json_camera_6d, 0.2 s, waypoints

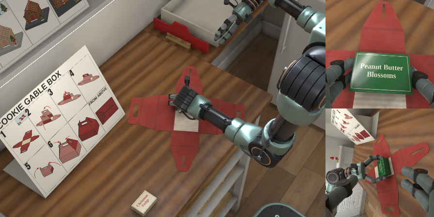R 205 -261 1814, -68 74 4, 16 9 98, 69, tips 0 -44 146, 12 42 146, -12 42 146. L 88 -26 1818, 5 1 100, 100 6 -5, 78, tips 0 51 145, 12 -45 147, -12 -45 147. Base. Camera 2280, 0 -65 -76
{"right": {"position": [0.205, -0.261, 1.814], "rotation": [-0.720, -0.670, 0.179, 0.156, 0.094, 0.983], "gripper": 0.069, "thumb": [0.000, -0.044, 0.146], "index": [0.012, 0.042, 0.146], "middle": [-0.012, 0.042, 0.146]}, "left": {"position": [0.088, -0.026, 1.818], "rotation": [0.064, -0.998, 0.004, 0.997, 0.064, -0.052], "gripper": 0.078, "thumb": [0.000, 0.051, 0.145], "index": [0.012, -0.045, 0.147], "middle": [-0.012, -0.045, 0.147]}, "base": [0.000, 0.000, 0.000]}

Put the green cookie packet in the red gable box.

{"right": {"position": [0.205, -0.261, 1.813], "rotation": [-0.721, -0.670, 0.179, 0.157, 0.094, 0.983], "gripper": 0.070, "thumb": [0.000, -0.044, 0.146], "index": [0.012, 0.043, 0.146], "middle": [-0.012, 0.043, 0.146]}, "left": {"position": [0.088, -0.027, 1.818], "rotation": [0.065, -0.998, 0.003, 0.997, 0.065, -0.051], "gripper": 0.079, "thumb": [0.000, 0.052, 0.145], "index": [0.012, -0.046, 0.147], "middle": [-0.012, -0.047, 0.147]}, "base": [0.000, 0.000, 0.000]}
